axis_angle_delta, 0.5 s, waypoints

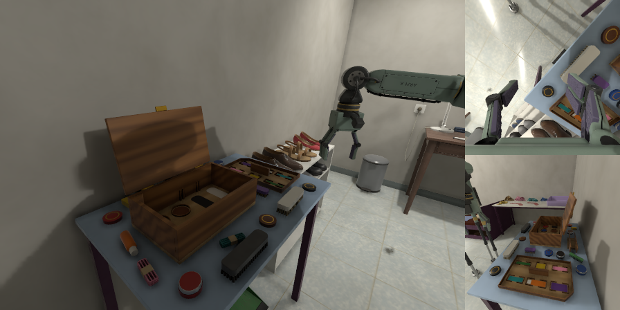R 672 -65 202, -1 0 -100, 44 90 -1, 87. Base. Camera 213 565 456, 83 -42 -36, -44 -90 3

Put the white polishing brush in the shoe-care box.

position: 5.8 11.4 -9.0; rotation: 0.00 -0.01 -1.00 35.3; gripper: 6.6
